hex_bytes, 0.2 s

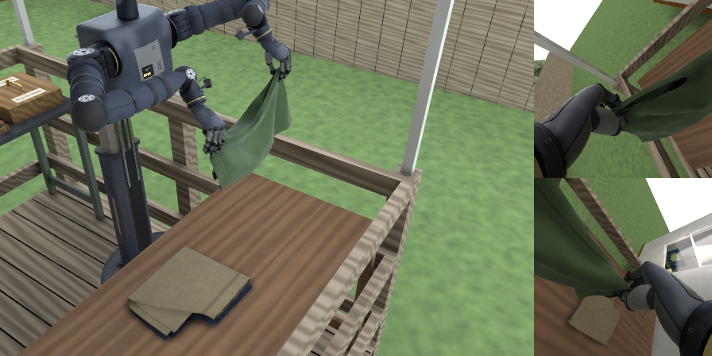R -158 812 1263, -14 97 -20, 89 3 -46, 0, tips 19 53 119, 23 64 127, 4 48 123, -12 49 122, -27 51 109. L 45 725 1596, 3 99 11, -84 -3 54, 0, tips 17 -44 122, 21 -59 126, 4 -56 124, -13 -52 122, -28 -54 109. Base. Camera 1224, 1 59 81, 100 -2 0

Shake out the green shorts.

7AF7727978227FF80EFFF80080080080080080080080080080080080080080080081485F8C97E5862807FFF800800800800800800800800800800800800800800800800800800
